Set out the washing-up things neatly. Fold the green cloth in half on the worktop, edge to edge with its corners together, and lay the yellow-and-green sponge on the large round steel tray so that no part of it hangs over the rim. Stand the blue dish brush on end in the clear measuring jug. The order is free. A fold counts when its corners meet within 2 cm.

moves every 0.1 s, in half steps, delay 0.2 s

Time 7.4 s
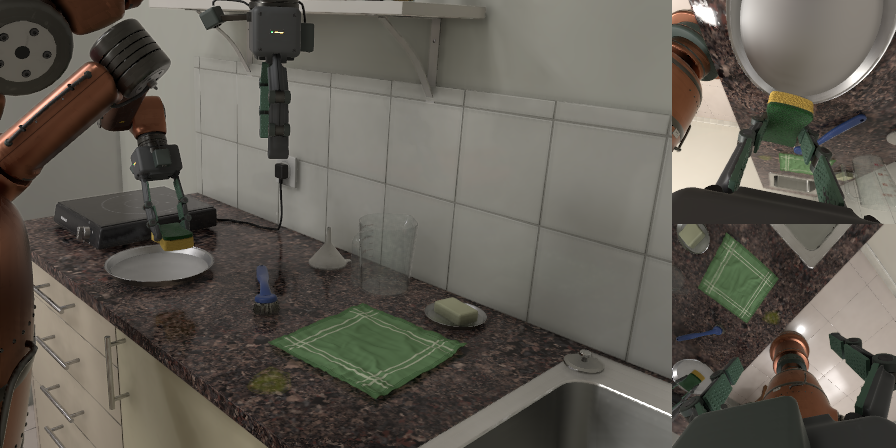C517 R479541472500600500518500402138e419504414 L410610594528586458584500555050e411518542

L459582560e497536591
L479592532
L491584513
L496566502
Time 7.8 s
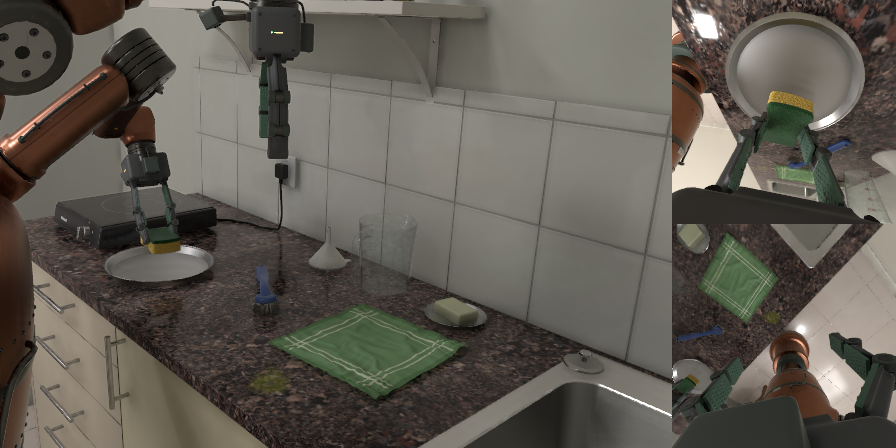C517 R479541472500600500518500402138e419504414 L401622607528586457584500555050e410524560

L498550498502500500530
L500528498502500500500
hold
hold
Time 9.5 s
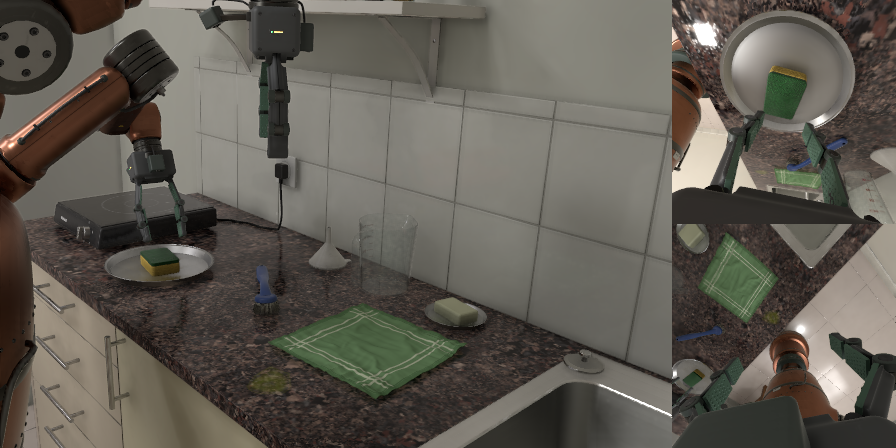C517 R479541472500600500518500402138e419504414 L408614605523590463586499550060e413522549

L624502472527524509500e540534390
L624504470529524509500e537542398
L624504470529524509500e531546405
L624506470529524509500e528550413
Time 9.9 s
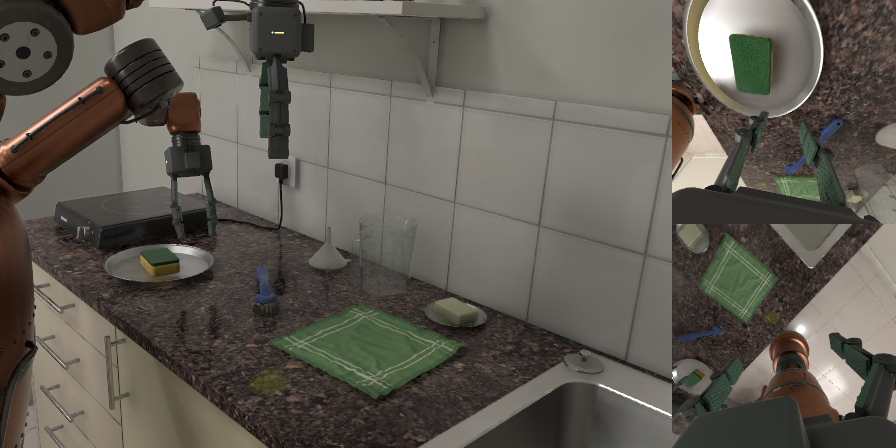C517 R479541472500600500518500402138e419504414 L429613601512596475593498537056e419527530

L622506472529524509500e523550422
L612504473527522507500
L598502477523520506500
L575502483516514504500
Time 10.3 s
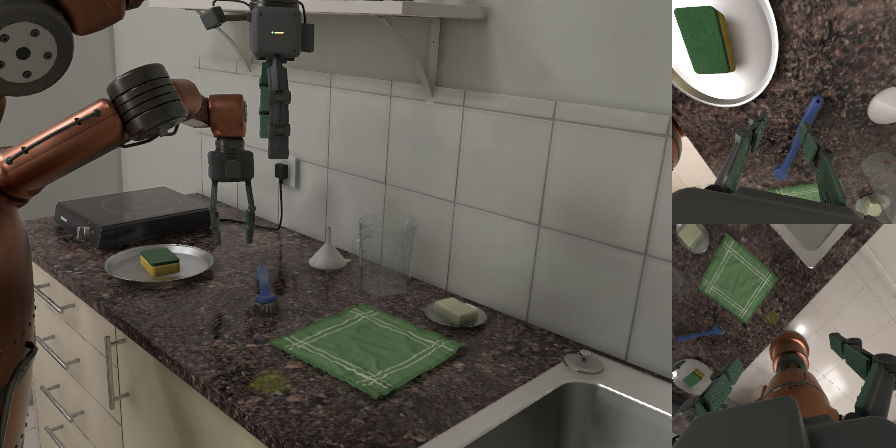C517 R479541472500600500518500402138e419504414 L451614596503600491597499522056e424536516

L553502489512510503500
L530502495
L512500497
hold
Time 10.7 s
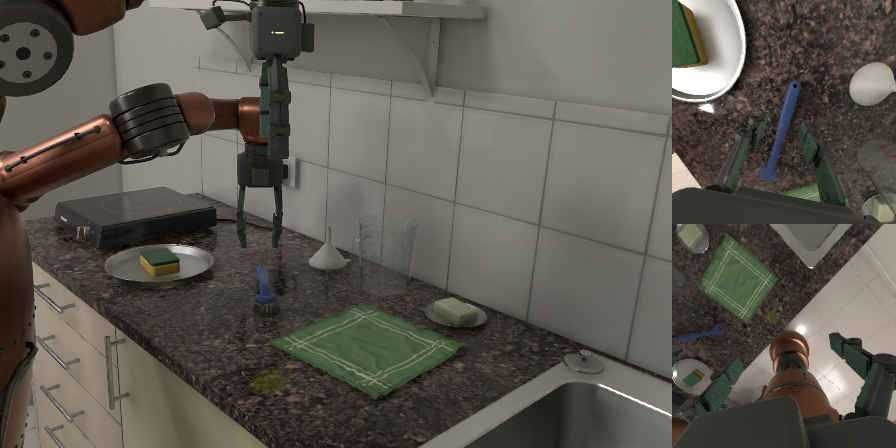C517 R479541472500600500518500402138e419504414 L462615593500600500599500515056e426541512

hold
hold
L498510500
L498524500
L500548500500502502500
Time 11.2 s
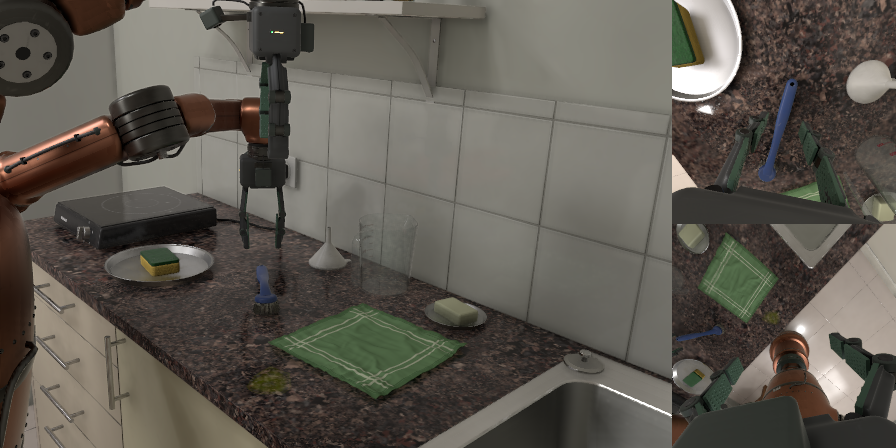C517 R479541472500600500518500402138e419504414 L462615593500600500599500515056e426541511

L502566502
L502576502
L498576502e512530503
L498560500
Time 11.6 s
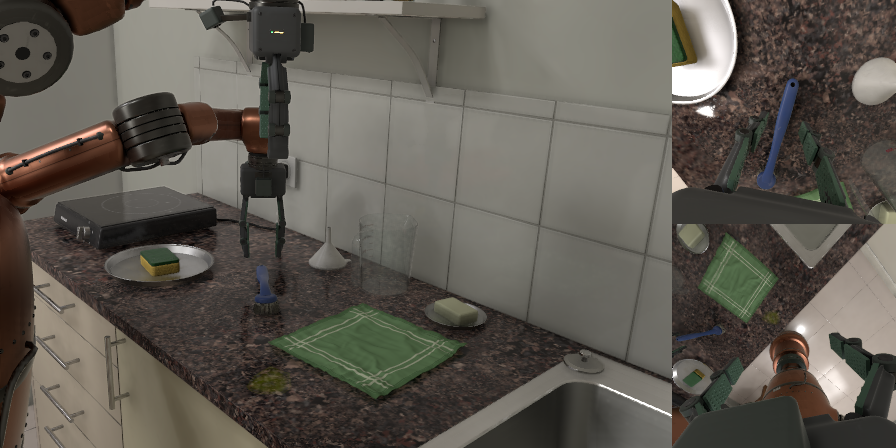C517 R479541472500600500518500402138e419504414 L462623593499600500599501514056e428546512

L498544500
L500524500
hold
hold
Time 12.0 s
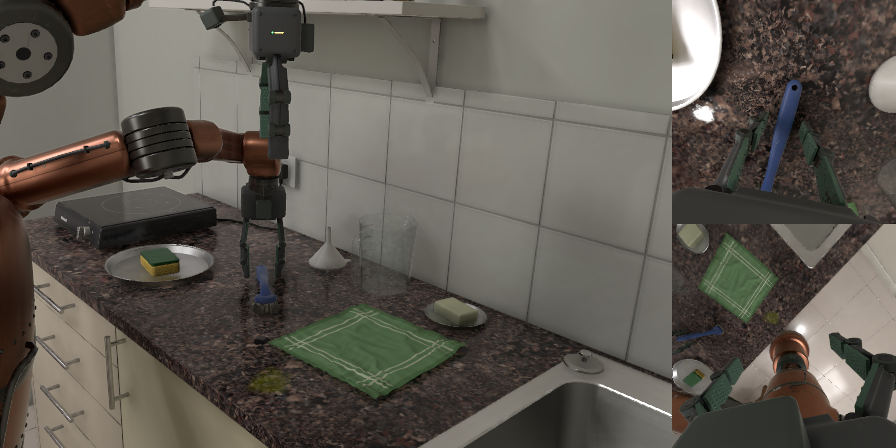C517 R479541472500600500518500402138e419504414 L462633593499600500599501514056e430550512

L500500498500500498460
L500500498500500498460
L500500500500500500460
L498500500500500500460
